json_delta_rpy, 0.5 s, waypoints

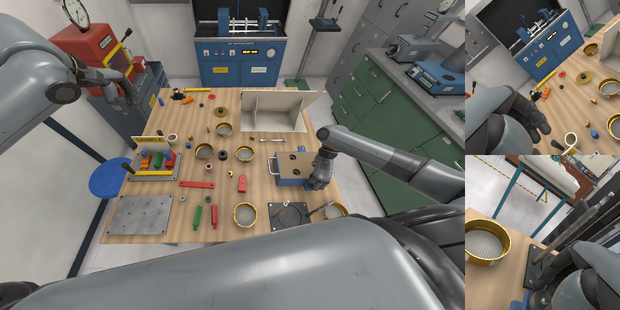R 317 -424 957, 1 1 -100, -87 49 0, 25, tips 16 26 123, 25 67 125, 6 67 125, -13 40 66. L 547 215 1286, 1 0 -100, -97 26 -1, 26, tips 16 -25 124, 25 -68 124, 6 -68 125, -13 -40 67. Base. Head -11 57. Camera 119 -14 1590, 54 -11 -84, -20 -98 0

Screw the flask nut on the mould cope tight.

{"right": {"position": {"x": 0.0, "y": 0.4, "z": 0.5}, "rotation": {"roll": -0.1, "pitch": 0.4, "yaw": -26.4}, "grip": 0.06, "thumb": {"thumb_x": 2.1, "thumb_y": 16.8, "thumb_z": -3.9}, "index": {"index_x": -1.0, "index_y": -8.5, "index_z": -2.2}, "middle": {"middle_x": 0.0, "middle_y": -8.9, "middle_z": -3.3}, "ring": {"ring_x": 0.0, "ring_y": 0.0, "ring_z": -3.0}}, "left": {"position": {"x": -0.2, "y": 0.5, "z": 0.0}, "rotation": {"roll": 0.2, "pitch": 0.2, "yaw": 0.1}, "thumb": {"thumb_x": 0.1, "thumb_y": 0.1, "thumb_z": 0.0}, "index": {"index_x": 0.2, "index_y": 0.1, "index_z": 0.0}, "middle": {"middle_x": 0.0, "middle_y": 0.8, "middle_z": -0.9}, "ring": {"ring_x": 0.0, "ring_y": 0.0, "ring_z": 0.1}}, "head": {"pan": 0.1, "tilt": 0.0}}
